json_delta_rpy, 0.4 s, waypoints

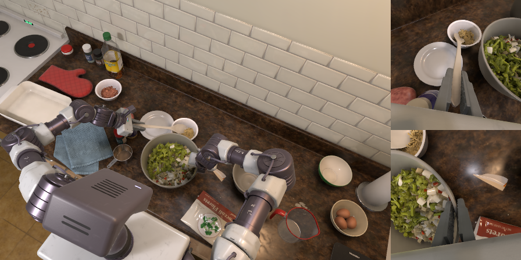R 505 5 91, 20 20 -96, 28 -95 -14, 10. L 544 299 118, 51 -50 -70, -76 -64 -10, 14. Camera 24 -150 1223, 48 19 -86, 46 -89 6

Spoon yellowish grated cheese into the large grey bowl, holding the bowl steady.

{"right": {"position": {"x": 0.4, "y": -0.7, "z": 0.6}, "rotation": {"roll": -0.9, "pitch": -0.3, "yaw": -0.4}, "grip": 0.00}, "left": {"position": {"x": -0.2, "y": -0.1, "z": 0.0}, "rotation": {"roll": 0.0, "pitch": 0.1, "yaw": -0.1}, "grip": 0.00}}
